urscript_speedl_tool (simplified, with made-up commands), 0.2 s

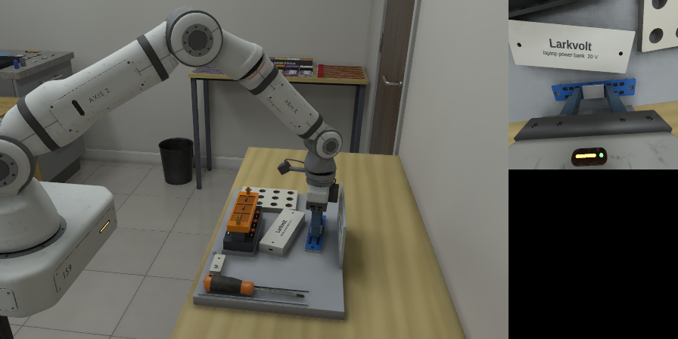R 154 594 947, 0 100 -1, 23 1 97, 47. Base. Camera 1440, 0 42 91, 100 0 0

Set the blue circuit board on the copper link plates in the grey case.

speedl(in_tool([-0.003, 0.001, 0.000, 0.00, 0.00, 0.00]), a=5)
rq_move(174)
set_base([0.000, 0.000, 0.00])
